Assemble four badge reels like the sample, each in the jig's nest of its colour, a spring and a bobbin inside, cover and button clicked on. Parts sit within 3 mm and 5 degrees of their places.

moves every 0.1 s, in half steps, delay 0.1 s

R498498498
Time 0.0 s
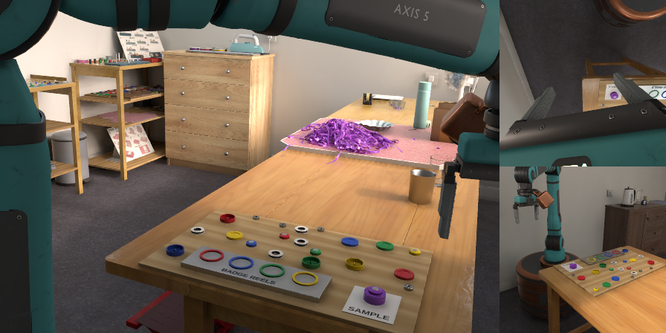C518 R580569391500600500402500521110

E494510
E480534
E460567
E440600
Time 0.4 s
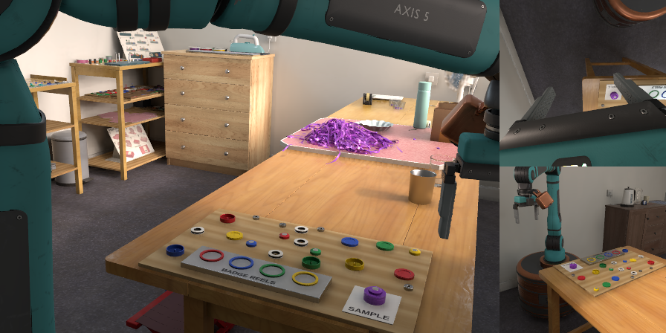C518 R580569391500600500402500521110

E426623
E422631
E427622
E442597
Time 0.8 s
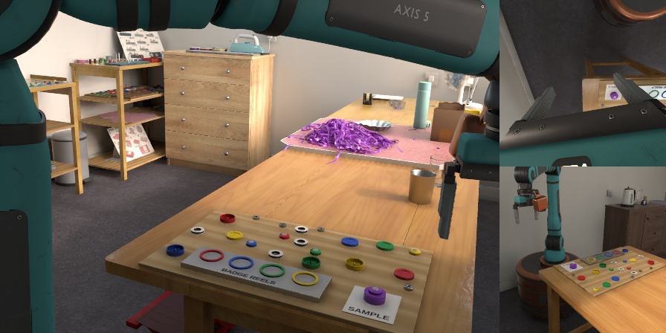C518 R580569391500600500402500521110

E463561
hold
hold
hold
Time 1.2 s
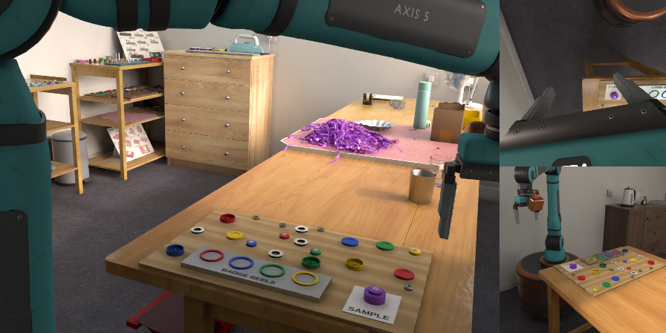C518 R580569391500600500402500521110

hold
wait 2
R489500515
R478504531
R461510558
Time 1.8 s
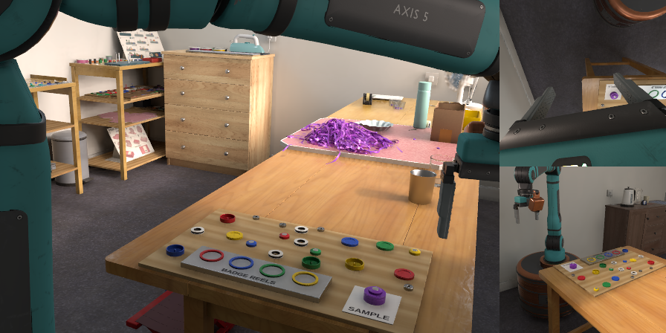C518 R579569393500600500402500521110

R450516579500500500460
R438522599502500500460
R430524611502500500460
R425524618502500500471
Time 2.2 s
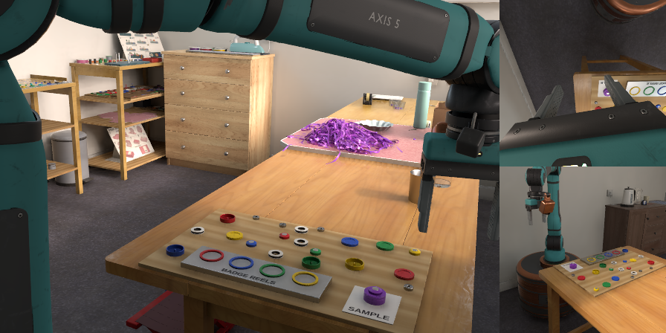C518 R569573409500600500402500521050

R422526621
R422526623
R422526623
R422526623
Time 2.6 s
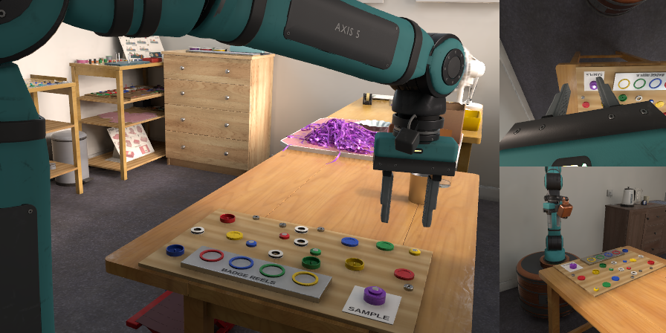C518 R557577429500600500402500521049

R422526623
R422526623
R422526623
R422526623
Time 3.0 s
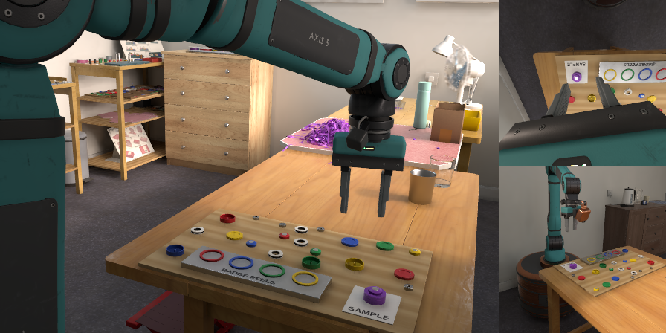C518 R546582448500600500402500521049

R422528623
R423526625
R422526623
R422526623
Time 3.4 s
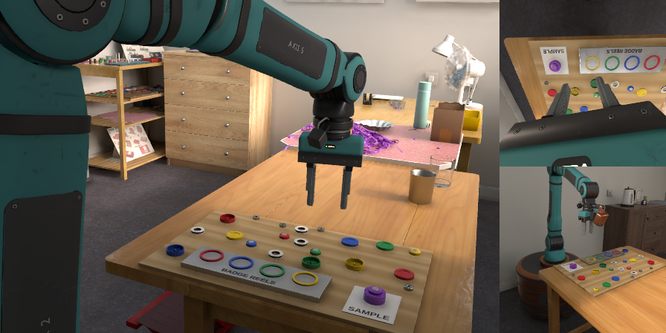C518 R535586465500600500402500521049

R422526623
R423526625
R423528625
R425526625
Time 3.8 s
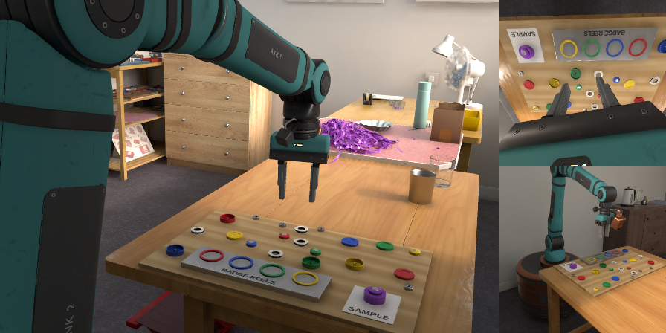C518 R522591487500600500402500521049

R424528623
R424528623
R422528623
R422528623
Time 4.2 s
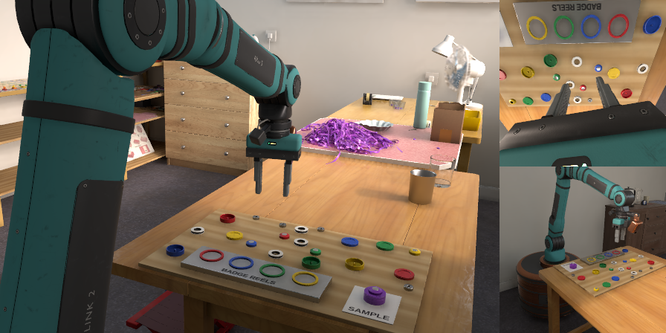C518 R512595505500600500402500521049

R422526623
R424526623
R424526623
R424530621
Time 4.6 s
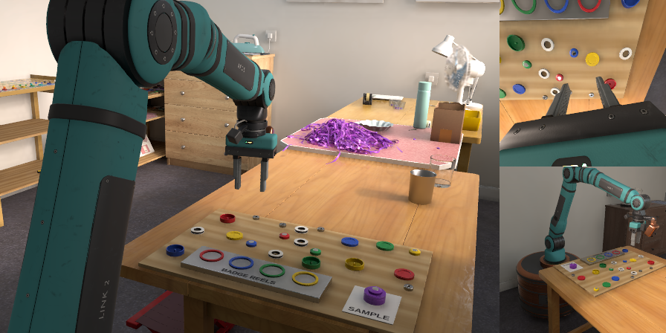C518 R498600527500600500402500521049

R427536616
R442552592
R461564564
R477562534
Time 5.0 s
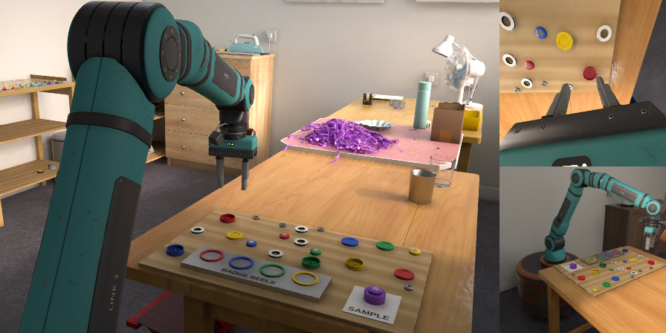C518 R490608540500600500402500521049

R489548515
R497528505
hold
hold
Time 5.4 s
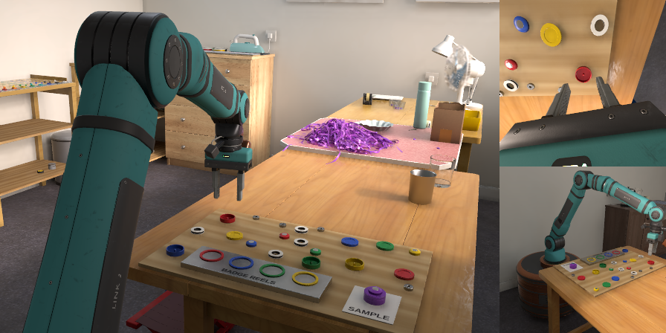C518 R489614542500600500402500521049

R500500498
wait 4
R500496498
R499494496
hold
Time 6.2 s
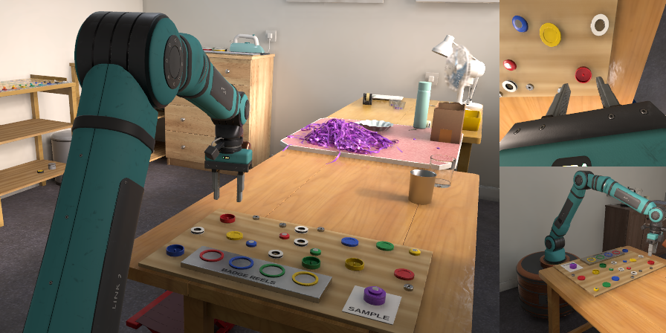C518 R489614542500600500402500521049

hold
hold
hold
R500510500
R500524502
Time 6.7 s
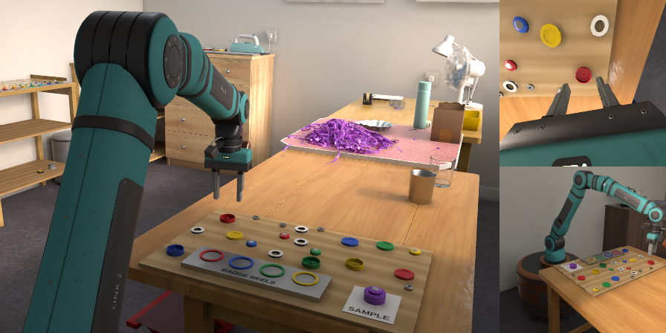C518 R489614542500600500402500521049

R500542502
R501552504
R500548502
R500538502
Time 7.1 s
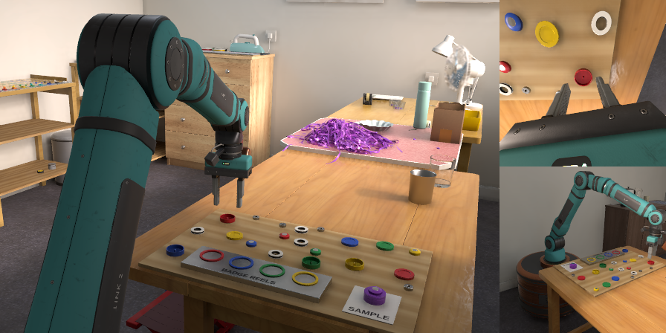C518 R489621543500600500402500521049

hold
hold
hold
hold
